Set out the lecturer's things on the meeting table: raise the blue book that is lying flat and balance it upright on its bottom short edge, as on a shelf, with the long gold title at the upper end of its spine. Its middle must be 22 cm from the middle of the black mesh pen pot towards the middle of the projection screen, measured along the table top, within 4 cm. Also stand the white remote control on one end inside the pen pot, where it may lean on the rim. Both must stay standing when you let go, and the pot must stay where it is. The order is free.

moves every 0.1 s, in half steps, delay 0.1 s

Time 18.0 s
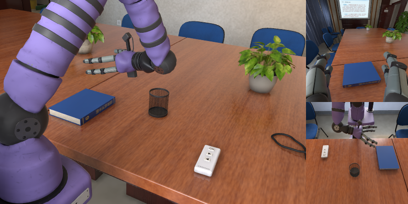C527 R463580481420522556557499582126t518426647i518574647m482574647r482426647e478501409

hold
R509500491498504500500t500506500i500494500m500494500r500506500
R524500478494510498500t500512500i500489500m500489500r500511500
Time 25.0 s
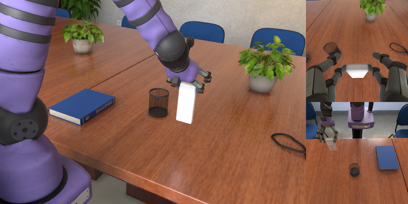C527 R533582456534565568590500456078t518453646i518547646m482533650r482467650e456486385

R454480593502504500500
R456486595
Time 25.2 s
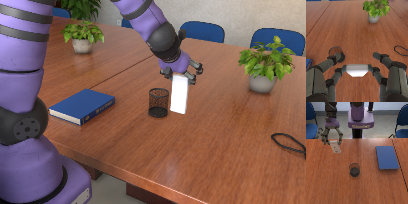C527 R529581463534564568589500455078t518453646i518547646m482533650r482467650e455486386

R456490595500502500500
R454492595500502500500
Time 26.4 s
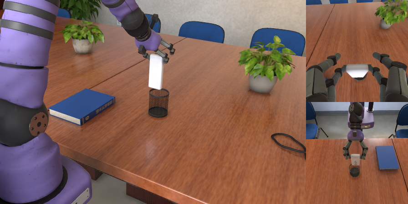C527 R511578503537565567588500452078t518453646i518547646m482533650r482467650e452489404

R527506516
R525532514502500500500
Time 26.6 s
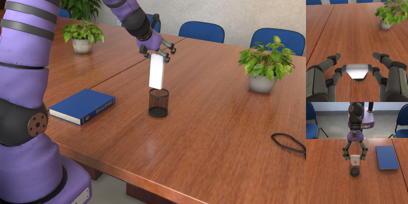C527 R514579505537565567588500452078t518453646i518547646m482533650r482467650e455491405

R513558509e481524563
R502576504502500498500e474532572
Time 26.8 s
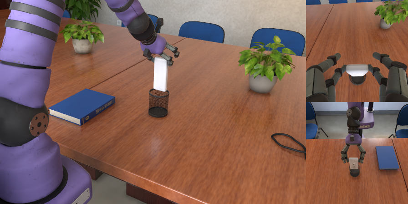C527 R515585506537564568588500452078t518453646i518547646m482533650r482467650e453493412

R504584496
R498578496502500498500
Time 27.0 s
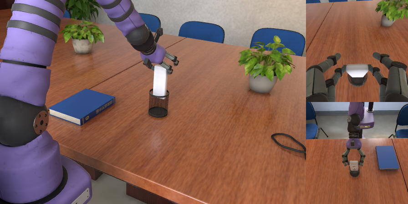C527 R516592506537564568587500452078t518453646i518547646m482533650r482467650e452495416

R498564496502500498500
R500550496502500498500
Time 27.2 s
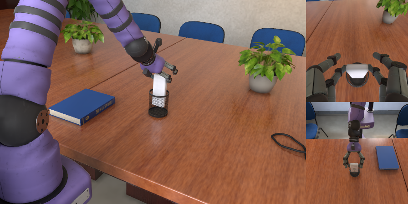C527 R515601506537563568588500452078t518453646i518547646m482533650r482467650e450499424

R500534500
R498518500
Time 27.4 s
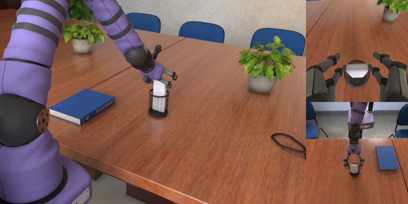C527 R515606506538562569588500452078t518453646i518547646m482533650r482467650e449503429

hold
hold
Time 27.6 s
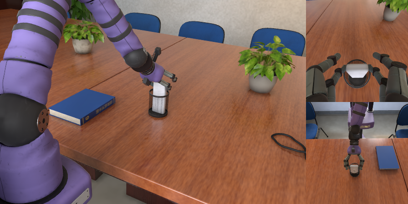C527 R515607506538562569588500452078t518453646i518547646m482533650r482467650e448504431

hold
Ri500501500m500491499r500509499
Rt500491500i500509500m500503500r500497500
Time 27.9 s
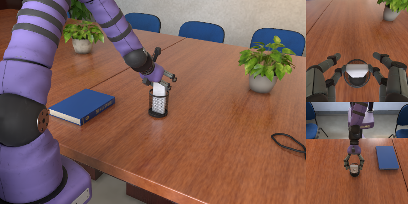C527 R515607506538562569588500452078t518453646i518547646m482533650r482467650e448504431

Rt500473497i500528497m500529498r500471498
Rt500459489i500544488m500554488r500447489
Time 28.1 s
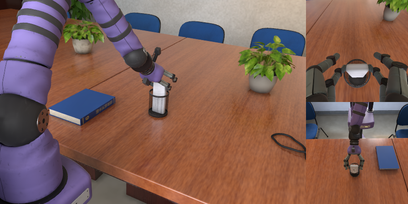C527 R515607506538562569588500452089t518447647i518552647m482536651r482465651e448504431

Rt500459482i500542484m500560479r500443481
Rt500474484i500529484m500541479r500458479
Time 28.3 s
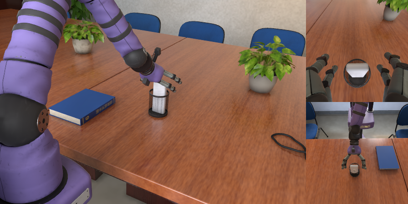C527 R515607506538562569588500452126t518418640i518582641m482573646r482428646e448504431

Rt500488491i500514491
Rt500490492i500505496
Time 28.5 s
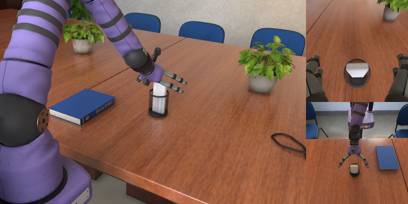C527 R515607506538562569588500452126t518408635i518599631m482598632r482403633e448504431

hold
hold
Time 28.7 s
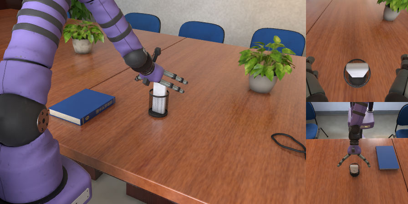C527 R515607506538562569588500452126t518399628i518602629m482600630r482398629e448504431

R497482492
R491462483
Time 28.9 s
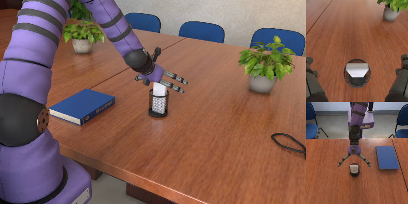C527 R515606505538562569588500452126t518399627i518602629m482600630r482398629e448503429

R484446479
R478438476
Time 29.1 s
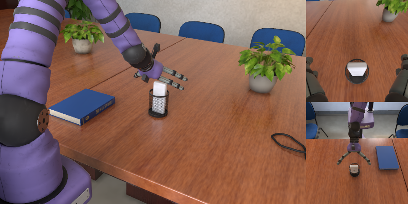C527 R514601503538562569588500452126t518399627i518602629m482600630r482398629e448501427

R472430474
R466426473
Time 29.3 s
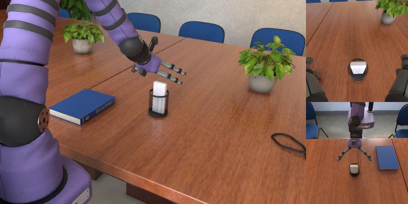C527 R510592500538562569588500452126t518399627i518602629m482600630r482398629e445494416

R458432476
R453440482
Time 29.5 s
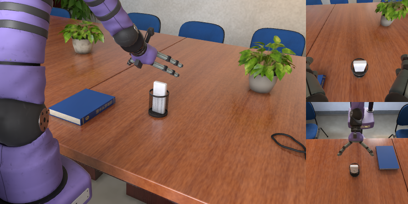C527 R506584497538562569588500452126t518399627i518602629m482600630r482398629e442490407

R453454488
R458470493e469488467
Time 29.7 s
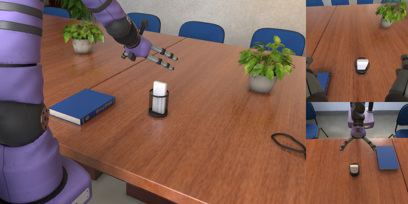C527 R502580496538562569588500452126t518399627i518602629m482600630r482398629e441488403

R476484498
R492494501
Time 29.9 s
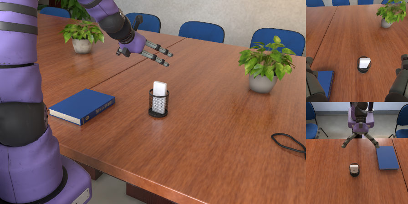C527 R497577495538562569588500452126t518399627i518602629m482600630r482398629e437487398

hold
hold
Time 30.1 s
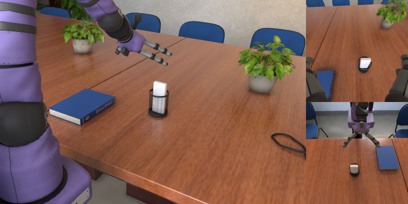C527 R497577495538562569588500452126t518399627i518602629m482600630r482398629e437487398

hold
R500500502
R496500506
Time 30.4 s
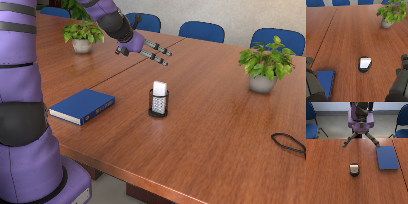C527 R497577495538562569588500452126t518399627i518602629m482600630r482398629e437487398

R491500513502498500500
R486498521502496502500
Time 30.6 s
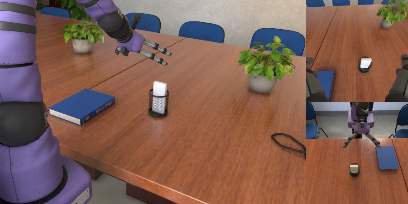C527 R496577496538562569588500452126t518399627i518602629m482600630r482398629e436487399

R480500526502494502500e495504514
R473500532504492504500e488506519
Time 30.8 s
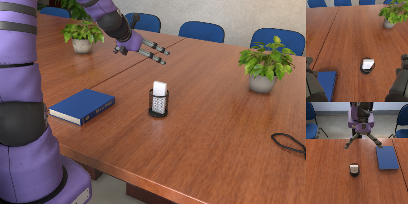C527 R495577499536562570589501453126t518399627i518602629m482600630r482398629e437487400

R463502539503490506500e490508521
R461506541502490506500e492508523
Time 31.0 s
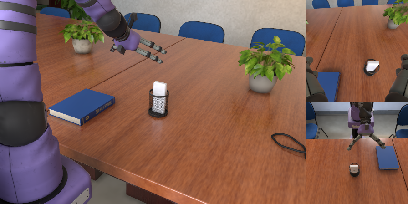C527 R491577503532561572590503457126t518399627i518602629m482600630r482398629e435488402

R454510544501488508500e492510527
R446516544501486510500e491512531
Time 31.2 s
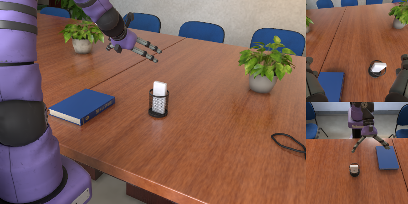C527 R485578509526562574592507462126t518399627i518602629m482600630r482398629e434489406

R440520543499486512500e489514531
R434526543495486514500e489516533
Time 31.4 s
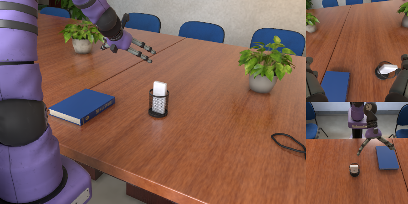C527 R480580513521563575593510465126t518399627i518602629m482600630r482398629e433490408

R429532538491486515500e491518535
R429538532489486515500e491518535
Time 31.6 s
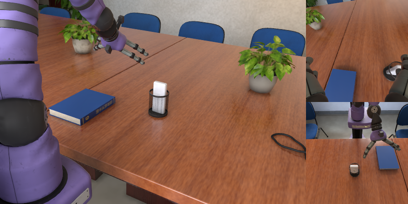C527 R472583518514566574594514470126t518399627i518602629m482600630r482398629e432492412

R428544526487486517500e489520537
R428552520483490517500e489522537
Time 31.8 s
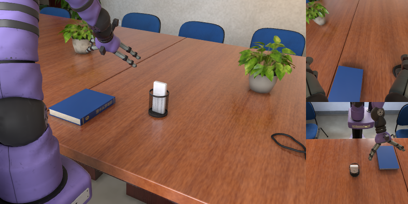C527 R464588521506570571595518474126t518399627i518602629m482600630r482398629e431494416

R431554512479492514500e491524537
R437556505475494512500e491524537
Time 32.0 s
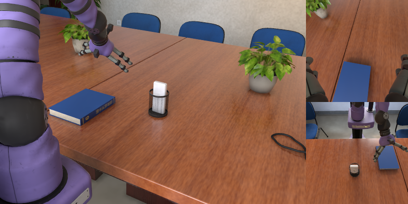C527 R456594523499575566595522476126t518399627i518602629m482600630r482398629e430496420

R444558499473496512500e491526537
R452558496473498508500e493526536
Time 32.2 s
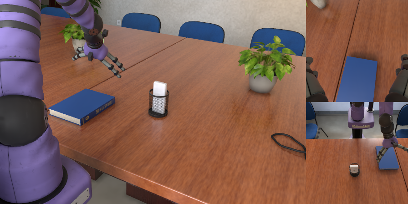C527 R448601523494581558594524476126t518399627i518602629m482600630r482398629e429499424

R459558491474502504500e493526534
R467556487474504502500e493526532
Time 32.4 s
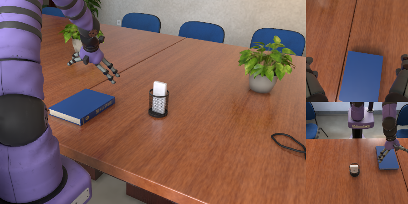C527 R442610522492588547593523473126t518399627i518602629m482600630r482398629e427503430

R475552488474506498500e494526530
R483546489476508496500e494526528
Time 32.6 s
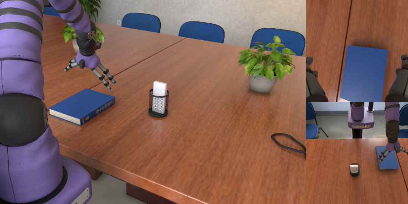C527 R440614521493591541593521470126t518399627i518602629m482600630r482398629e427505432

R489542489480508494500e494524526
R493538489483508493500e496522524
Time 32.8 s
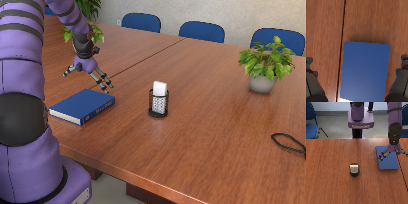C527 R438619519496594533592516465126t518399627i518602629m482600630r482398629e426508435

R497532492485508491500e496522520
R500528496489508491500e497520518
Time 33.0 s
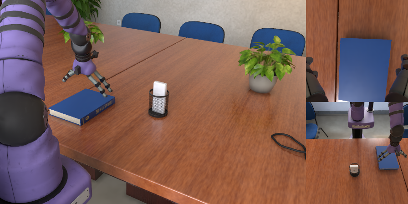C527 R438624518499596527592511462126t518399627i518602629m482600630r482398629e426510437

R502522496491508491500e497518516
R502518498493508491500e497514512
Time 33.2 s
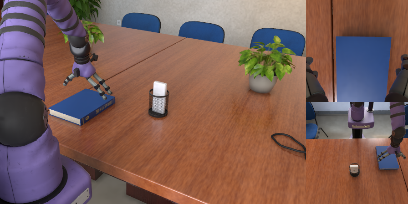C527 R438627518504597523591506458126t518399627i518602629m482600630r482398629e425513439

R502514498495506494500e497512510
R502510498496504496500e497508508
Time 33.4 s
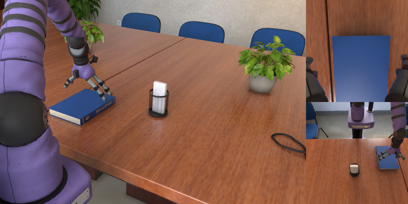C527 R439629517507598520590502456126t518399627i518602629m482600630r482398629e425514441

Re498504504
R500502500500500498500
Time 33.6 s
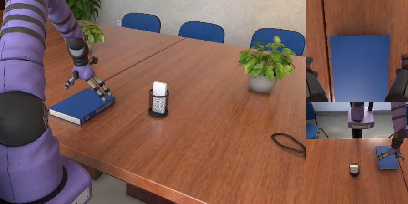C527 R439630517509598519589501454126t518399627i518602629m482600630r482398629e425515442

hold
hold
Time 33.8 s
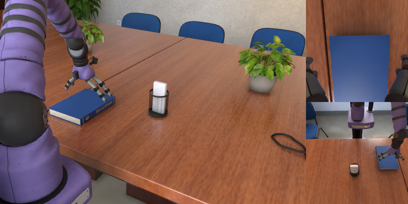C527 R439630517509598519589500455126t518399627i518602629m482600630r482398629e424515442

hold
R508508505
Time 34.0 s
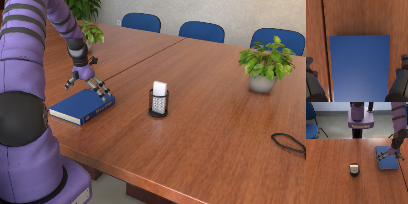C527 R439630517509598519589500455126t518399627i518602629m482600630r482398629e424516442

R515516507
R515526507500502500500
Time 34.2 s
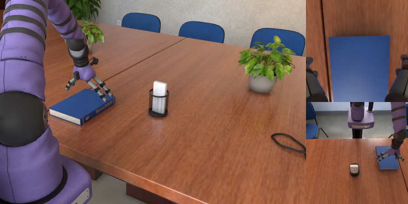C527 R440631518510598519589500455126t518399627i518602629m482600630r482398629e425516442

R510530505
R506530502
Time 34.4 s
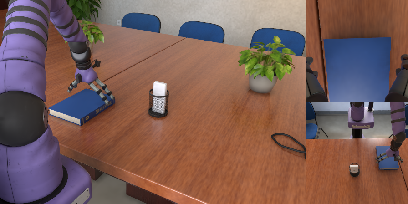C527 R442634519510598519589500454126t518399627i518602629m482600630r482398629e426518444

R504522502500500500500
R502512500
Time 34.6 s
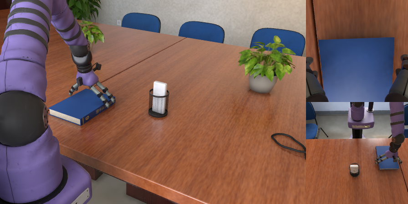C527 R442637519510598519589500454126t518399627i518602629m482600630r482398629e426520446

hold
hold
